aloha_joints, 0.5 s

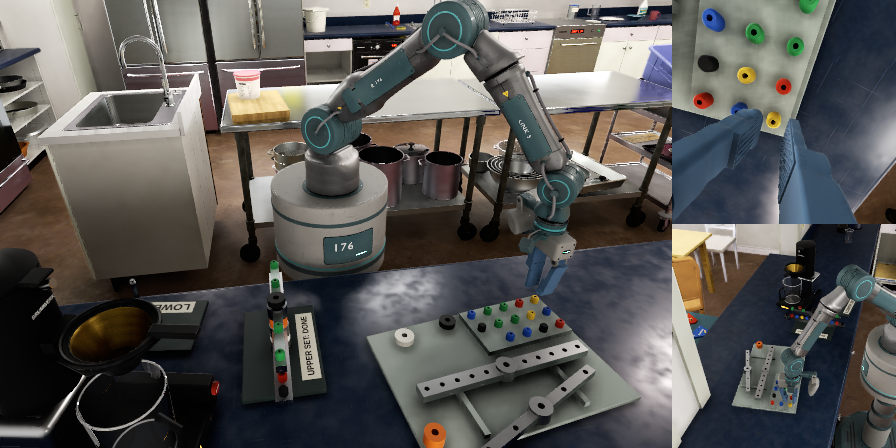R joints -33 44 98 0 38 -54, 513 317 68, 0 0 -100, -100 5 0, 22. Torso joints 316. Base. Camera 1120 -377 720, -81 29 -52, 34 94 -1
[-0.581, 0.776, 1.703, 0.005, 0.660, -0.941, 0.25, 0.316, 0.000, 0.000, 0.000]

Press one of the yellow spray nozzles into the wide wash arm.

[-0.582, 0.838, 1.693, 0.001, 0.600, -0.937, 0.25, 0.316, 0.000, 0.000, 0.000]
